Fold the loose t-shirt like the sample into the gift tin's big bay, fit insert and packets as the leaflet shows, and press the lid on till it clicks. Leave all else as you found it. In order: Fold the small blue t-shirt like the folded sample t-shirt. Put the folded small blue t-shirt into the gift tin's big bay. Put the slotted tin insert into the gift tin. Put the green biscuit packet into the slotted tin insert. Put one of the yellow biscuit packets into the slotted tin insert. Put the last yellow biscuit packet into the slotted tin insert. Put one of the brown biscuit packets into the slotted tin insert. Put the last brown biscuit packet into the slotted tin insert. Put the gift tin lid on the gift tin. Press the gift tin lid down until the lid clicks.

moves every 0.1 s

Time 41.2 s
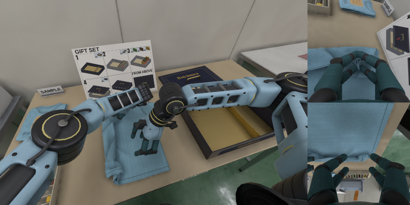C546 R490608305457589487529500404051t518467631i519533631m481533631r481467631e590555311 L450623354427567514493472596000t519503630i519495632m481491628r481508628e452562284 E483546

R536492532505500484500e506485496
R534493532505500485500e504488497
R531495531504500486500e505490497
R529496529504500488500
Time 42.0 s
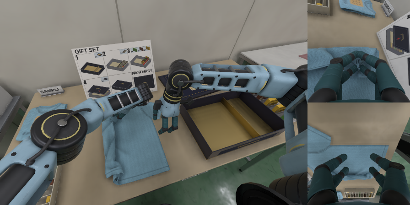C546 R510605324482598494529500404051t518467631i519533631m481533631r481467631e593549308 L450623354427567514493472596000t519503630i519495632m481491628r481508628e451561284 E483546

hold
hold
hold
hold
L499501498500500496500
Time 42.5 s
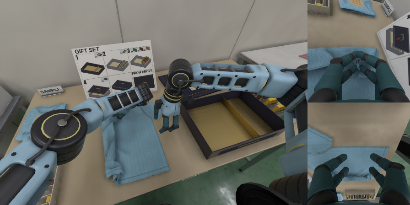C546 R510605324483598495529500404051t518467631i519533631m481533631r481467631e593549309 L450623354427567514493472596000t519503630i519495632m481491628r481508628e451561284 E483546

L498502498499501491500
L496504499497501486500
L495505499496502482500
L495506499496502479500
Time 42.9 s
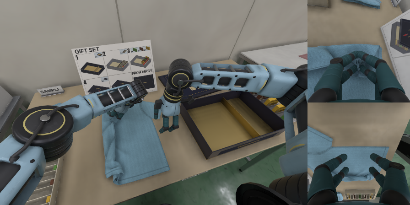C546 R510605324483598495529500404051t518467631i519533631m481533631r481467631e593549309 L449625354439578513491476597000t519503630i519495632m481491628r481508628e445559285 E483546

L495506499496502478500
L495507498495502477500
L496507499495502478500
L496506499496502481500
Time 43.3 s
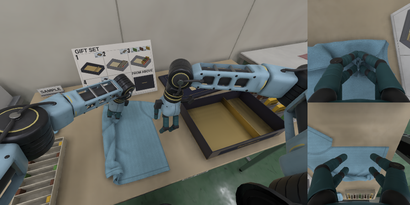C546 R510605324483598495529500404051t518467631i519533631m481533631r481467631e594549309 L449628354460591510488484598000t519503630i519495632m481491628r481508628e434558284 E483546

L497504499497502485500
L497502499499501490500
hold
L499500499500500498500
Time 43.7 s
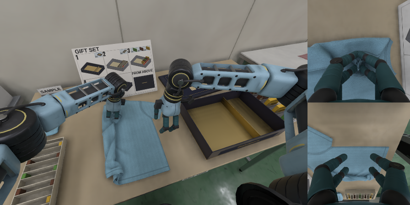C546 R510605324483598495529500404051t518467631i519533631m481533631r481467631e594549309 L448629354471595508487487598000t519503630i519495632m481491628r481508628e429558283 E483546

hold
hold
L499499498
L499499498
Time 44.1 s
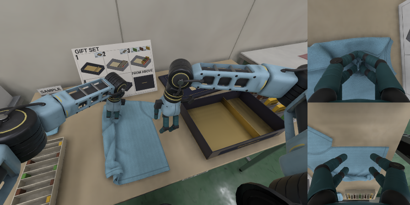C546 R510605324483598495529500404051t518467631i519533631m481533631r481467631e594549309 L448629354471595508488488598000t519503630i519495632m481491628r481508628e429559283 E483546

hold
Lt500474482i500540466m500533477r500468477
Lt500487492i500524484m500520490r500480490
L500500499t500504499i500501496m500502500r500498500
L499501498t500510501i500491499m500495503r500505503
Lm500495502r500506502
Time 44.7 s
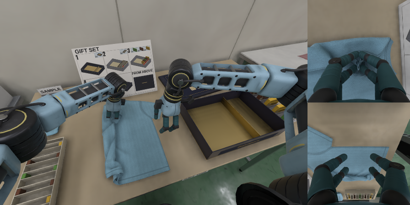C546 R510605324483598495529500404051t518467631i519533631m481533631r481467631e594549309 L448629354471595508488488598000t519506630i519494631m481490629r481509629e429559283 E483546

L499501498m500495502r500506502
Lt500503500
L500501499m500499500r500501500
Lt500506500i500495500m500495500r500504500
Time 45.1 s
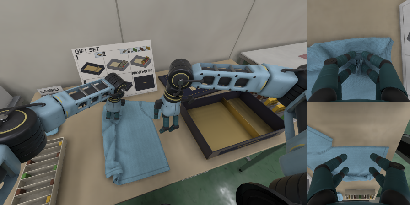C546 R510605324483598495529500404051t518467631i519533631m481533631r481467631e594549309 L448629354471595508488488598012t519514631i519486631m481485631r481515631e429559283 E483546

L500501499t500505500
hold
L499501498
L499501498
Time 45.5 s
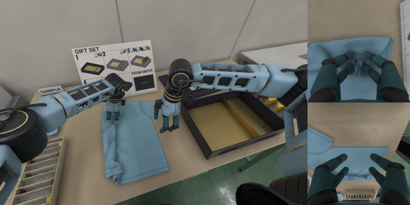C546 R510605324483598495529500404051t518467631i519533631m481533631r481467631e594549309 L448630354471595508488488598021t519519631i519482631m481482631r481518631e429559283 E483546

hold
Lt500505500i500494500m500494500r500506500
L500501499m500492500
Li500495500m500492500r500505500
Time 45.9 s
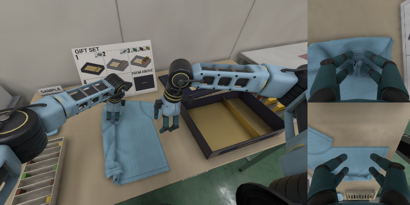C546 R510605324483598495529500404051t518467631i519533631m481533631r481467631e594549309 L448630354471595508488488598028t519522631i519478631m481479631r481522631e429559283 E483546

Lm500493500
L499501498
hold
L499500498t500505500i500495500m500491500r500505500
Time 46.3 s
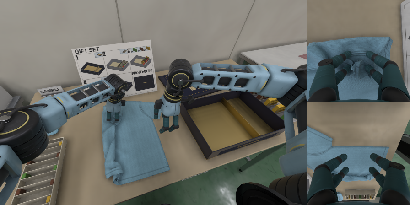C546 R510605324483598495529500404051t518467631i519533631m481533631r481467631e594549309 L448631354471595508488488598032t519524631i519476631m481475631r481524631e429560283 E483546

Lm500490500
Lm500490500
Lm500492500
L499501498t500505500i500495500m500490500r500505500
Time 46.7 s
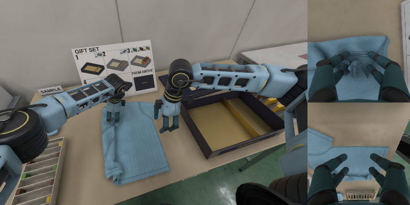C546 R510605324483598495529500404051t518467631i519533631m481533631r481467631e594549309 L448630354471595508488488598041t519529631i519471631m481468630r481528631e429559283 E483546

hold
L499500498m500492501
hold
Lm500495501
Lm500497501
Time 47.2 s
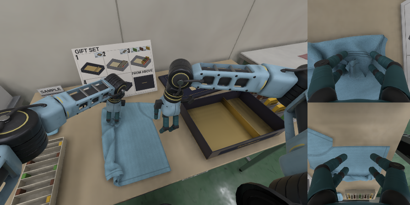C546 R510605324483598495529500404051t518467631i519533631m481533631r481467631e593549309 L448630354471595508488488599050t519533631i519467631m481463631r481532631e429559283 E483546

Lm500498501
Lm500499501
Lm500500501
Lm500501501
hold
Lm500501501
L499498499500500500500m500502501
L499493499m500502500
L499486499m500503500
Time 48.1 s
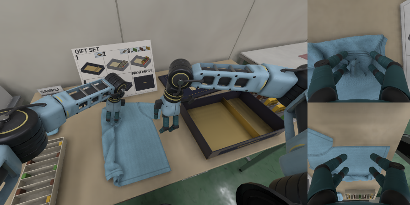C546 R510605324483598495529500404051t518467631i519533631m481533631r481467631e593549309 L448629354471596507488489599050t519533631i519467631m481465632r481532631e429559283 E483546

L500478499
L500471499
L499469498500501499500
L497469497500502497500
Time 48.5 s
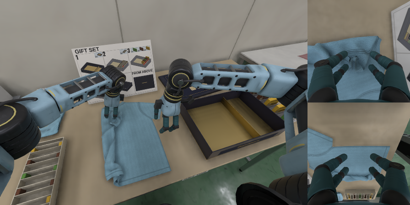C546 R510605324483598495529500404051t518467631i519533631m481533631r481467631e594549309 L448622354471596508488488599050t519533631i519467631m481467632r481533631e427555283 E483546

L493470491498504495500
L488471484497505492500
L481472473496507490500
L475473463495507489500
